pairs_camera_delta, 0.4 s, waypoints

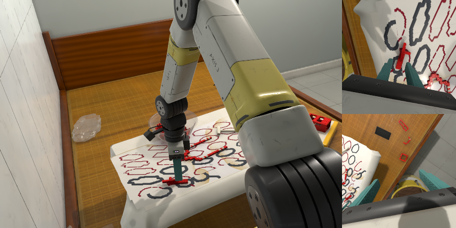R 543 -99 801, 9 86 50, 90 14 -41, 110. L 24 196 993, 9 86 50, -5 -49 87, 36. Camera 976, -9 -86 -50

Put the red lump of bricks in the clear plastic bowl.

R: position x=+0 y=+0 z=+0 rotation rx=+0.1 ry=+0.0 rz=+0.0 | L: position x=+0 y=+2 z=+1 rotation rx=-0.1 ry=+0.1 rz=-0.1 grip=+3
